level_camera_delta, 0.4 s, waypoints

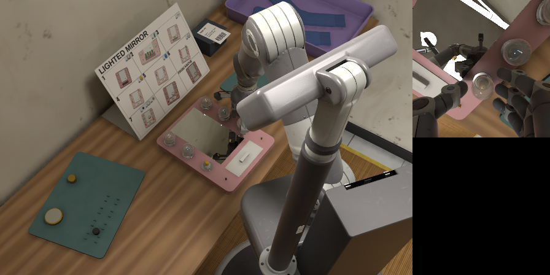R 123 1203 930, 0 100 0, 1 0 100, 46, tips 0 -35 176, 30 34 178, 0 34 178, -30 33 178. Base. Camera 1270, 0 81 58, 100 0 0

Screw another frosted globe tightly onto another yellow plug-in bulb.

R501500501500394500500t500499500i500500500m500500500r500500500
